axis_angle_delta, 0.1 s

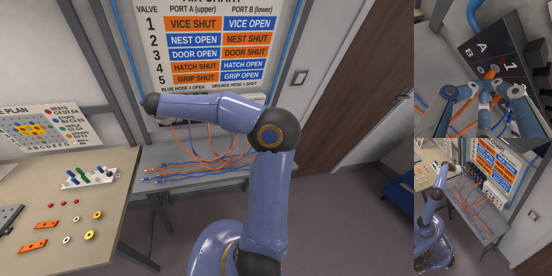R 610 215 255, 75 -2 -66, 31 -87 38, 2, tips 0 -7 146, 7 5 147, -8 7 147. Base. Head -10 41. Camera 22 136 617, 74 -13 -66, -18 -98 0

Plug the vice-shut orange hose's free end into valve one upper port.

position: 1.1 0.0 -0.1; rotation: -0.12 -0.68 -0.72 0.7; gripper: 0.0; thumb: 0.0 1.0 -0.6; index: 0.0 -0.1 0.0; middle: 1.3 -1.0 -0.9
base: 0.0 0.0 0.0
